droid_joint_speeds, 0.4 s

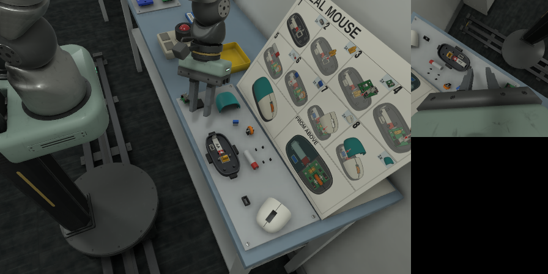R joints 35 22 22 129 -44 50 -15, 352 -183 61, -25 -35 -90, -60 79 -14, 28. Torso joints 487. Camera 188 -604 558, 23 55 -80, 92 -38 1

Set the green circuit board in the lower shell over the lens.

[-0.36, 0.09, -0.03, -0.13, 0.54, 0.38, 1.08, 0.70, 0.001]
